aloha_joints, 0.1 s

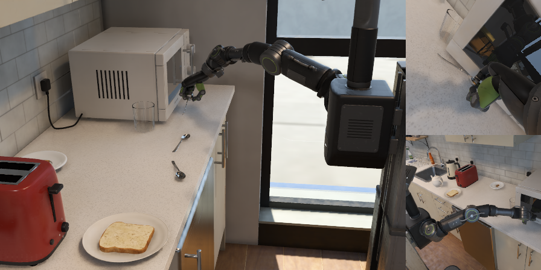R joints 115 27 -39 41 -114 54 109, 609 -465 52, 8 1 -100, 99 10 8, 2, tips 19 36 97, 22 58 95, 7 51 63, -12 47 56, -25 45 52. Torso joints 749. Camera 236 1319 683, 16 -91 -39, -98 -17 -1
[2.008, 0.465, -0.673, 0.712, -1.990, 0.949, 1.910, 0.03, 0.019, 0.036, 0.097, 0.022, 0.058, 0.095, 0.007, 0.051, 0.063, -0.012, 0.047, 0.056, -0.025, 0.045, 0.052, 0.749]

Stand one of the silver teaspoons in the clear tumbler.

[2.083, 0.508, -0.530, 0.756, -2.186, 0.881, 1.926, 0.00, 0.019, 0.040, 0.095, 0.022, 0.056, 0.094, 0.007, 0.050, 0.063, -0.012, 0.047, 0.056, -0.025, 0.045, 0.052, 0.749]
